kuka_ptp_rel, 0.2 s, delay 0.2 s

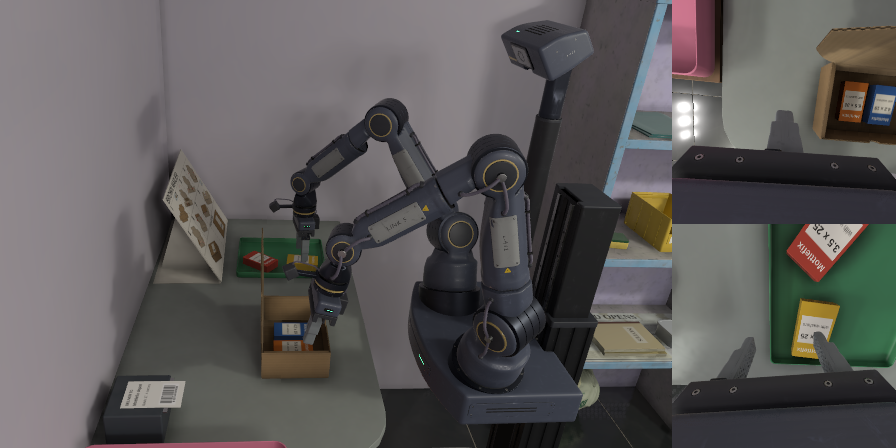R joints -3 34 -41 97 6 46 -41, 436 -409 83, 0 1 -100, 12 -99 -1, 73. L joints -52 25 -45 111 -8 39 16, 454 148 182, 26 0 -97, 1 -100 0, 0. Torso joints 506. Base. Camera 552 1126 908, -12 -90 -43, -99 10 7

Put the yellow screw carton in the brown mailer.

R: PTP_REL {A1 0.37, A2 0.13, A3 -0.07, A4 -0.13, A5 0.23, A6 -0.34, A7 0.19}
